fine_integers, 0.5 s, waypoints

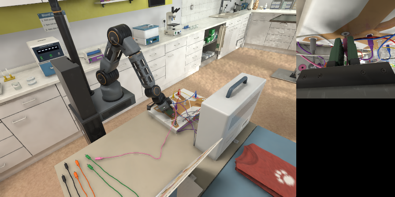R 236 -399 72, 41 -34 -85, 63 77 0, 11. Base. Camera -299 -886 699, 49 65 -58, 75 -65 -8
23573,-39935,7174,8724,24493,-2552,1145,0,0,0

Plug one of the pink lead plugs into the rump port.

23572,-39883,6266,8717,24489,-2560,0,-6,-1,-4
